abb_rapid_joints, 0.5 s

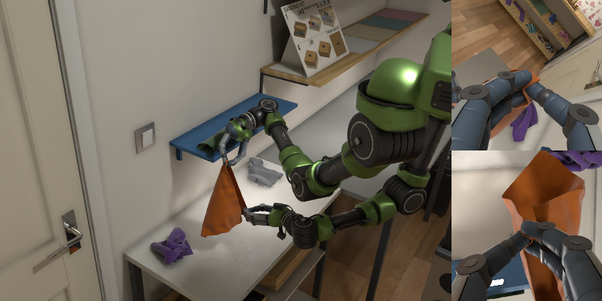R joints -58 4 81 -81 -86 -4, 520 97 164, 95 21 -23, -21 98 0, 0, tips 0 -5 146, 12 3 147, -12 4 147. L joints -31 37 71 -88 -108 -150, 582 131 355, -26 78 -56, 69 56 46, 0, tips 0 7 146, 12 -3 147, -12 -5 148. Torso joints 715. Camera -189 1071 1093, 55 -67 -50, -76 -64 1
T_ROB_R: MoveAbsJ [-58.4,3.7,80.9,-80.5,-85.8,-3.8], vmax, fine, tool0;
T_ROB_R: g_MoveTo 0.0;
T_ROB_R: Set_thumb [0.0,-5.2,146.0];
T_ROB_R: Set_index [11.5,2.8,147.4];
T_ROB_R: Set_middle [-11.5,4.0,147.3];
T_ROB_L: MoveAbsJ [-31.0,36.9,71.3,-87.6,-108.2,-150.3], vmax, fine, tool0;
T_ROB_L: g_MoveTo 0.0;
T_ROB_L: Set_thumb [0.0,6.6,146.3];
T_ROB_L: Set_index [11.5,-3.3,147.0];
T_ROB_L: Set_middle [-11.5,-4.9,147.7];
Set_torso [714.6];

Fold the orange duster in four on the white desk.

T_ROB_R: MoveAbsJ [-46.6,-12.7,101.2,-76.9,-61.7,-15.4], vmax, fine, tool0;
T_ROB_R: Set_thumb [0.0,7.9,139.2];
T_ROB_R: Set_index [11.5,-8.1,142.1];
T_ROB_R: Set_middle [-11.5,-6.9,142.3];
T_ROB_L: MoveAbsJ [-35.1,29.4,87.7,-80.4,-98.3,-147.4], vmax, fine, tool0;
T_ROB_L: Set_thumb [0.0,-7.3,139.7];
T_ROB_L: Set_index [11.5,6.7,142.4];
T_ROB_L: Set_middle [-11.5,6.5,142.6];
